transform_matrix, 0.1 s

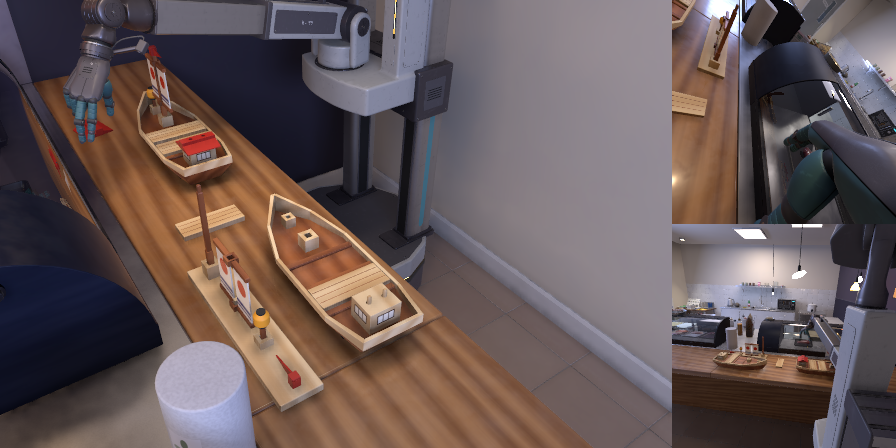R 870 241 204, 6 -14 -99, 69 72 -6, 93, tips 15 -10 122, 24 103 119, 6 105 123, -9 31 79, -18 32 70. Base. Camera 1127 1467 787, -47 -65 -60, -81 59 0
matrix: -0.719 0.692 0.062 0.870 0.681 0.720 -0.138 0.241 -0.140 -0.057 -0.989 0.204; gripper: 0.093; thumb: 0.015 -0.010 0.122; index: 0.024 0.103 0.119; middle: 0.006 0.105 0.123; ring: -0.009 0.031 0.079; little: -0.018 0.032 0.070
base: 0.000 0.000 0.000

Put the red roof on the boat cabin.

matrix: -0.776 0.624 0.091 0.879 0.605 0.778 -0.169 0.187 -0.177 -0.076 -0.981 0.199; ring: -0.009 0.031 0.078
